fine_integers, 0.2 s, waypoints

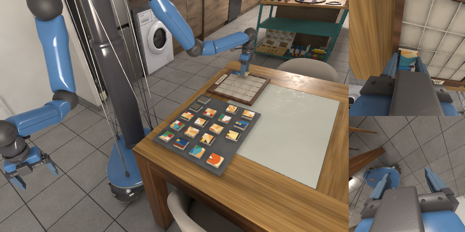R 445 -457 855, 0 0 -100, 0 -100 0, 94. L 236 702 807, 0 0 -100, 41 -91 0, 49. Base. Camera 1068 -208 1452, -69 33 -64, 49 87 -8
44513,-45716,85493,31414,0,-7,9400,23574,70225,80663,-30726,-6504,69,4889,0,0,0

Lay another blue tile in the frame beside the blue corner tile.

44535,-45748,85528,31416,0,-4,9400,23586,70229,79934,-30700,-6560,37,3590,-11,35,1
